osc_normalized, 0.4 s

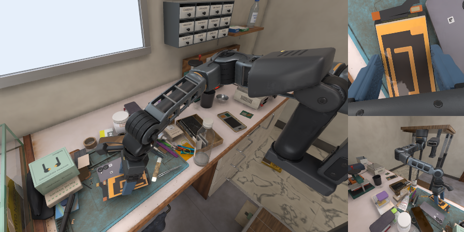R 721 442 57, 13 35 -93, 95 -32 1, 68. Camera 415 495 540, 60 -51 -62, -64 -77 1

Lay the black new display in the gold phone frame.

[0.160, -0.351, 0.415, 0.004, -0.005, -0.388, -0.34]
